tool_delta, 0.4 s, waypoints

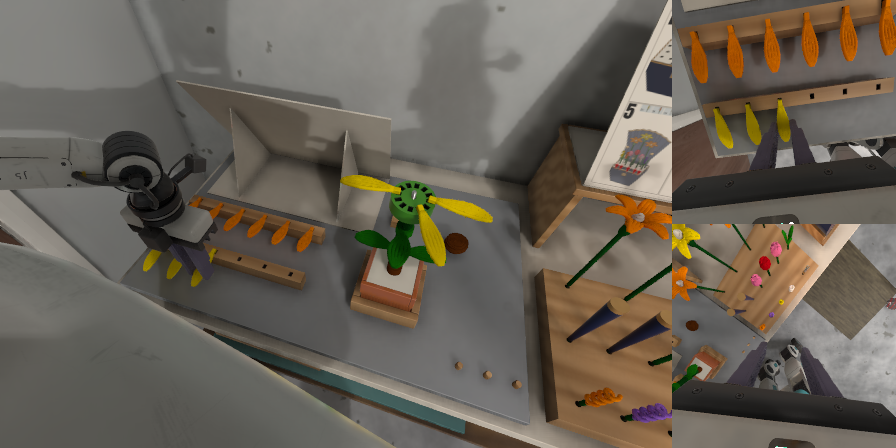R 390 229 14, 0 100 0, 20 0 -98, 63. L -259 517 317, 0 100 0, 95 0 -31, 21. Base. Head 28 50. Camera 1332, 0 77 64, 100 0 0

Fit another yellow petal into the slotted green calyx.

R500500500 L517541417500498546479 B500500500
